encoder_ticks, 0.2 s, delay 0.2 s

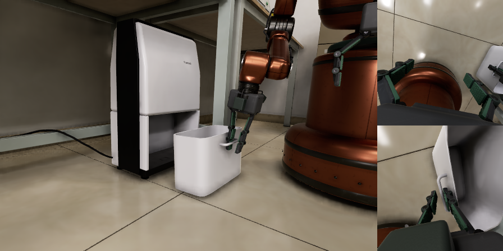R joints 1 12 -16 85 -3 -68 21, 359 -346 149, -1 -17 -99, -1 -99 17, 21. L joints 5 -5 -48 108 -14 -102 45, 353 -9 351, 0 0 -100, 0 -100 0, 138. Torso joints 121. Camera 1029 -54 335, -80 -58 -17, -59 81 3
2058,2190,1863,3009,2014,1279,2289,21,2109,1993,1507,3278,1893,882,2559,138,121

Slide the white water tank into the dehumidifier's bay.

2055,2195,1857,3022,2015,1270,2295,21,2109,1994,1507,3277,1893,883,2559,138,121
